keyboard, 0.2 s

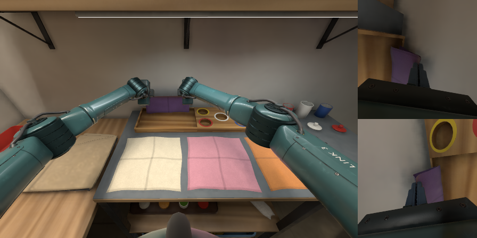R 40 356 656, 0 61 79, 1 79 -61, 2. L -161 358 657, -1 61 80, 1 -80 61, 2. Base. Head 0 38. Camera 481, 0 61 79, 100 0 0

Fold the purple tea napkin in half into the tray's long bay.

R> d1 f5 s5 k1 x2 L> a1 f5 s7 k1 x2
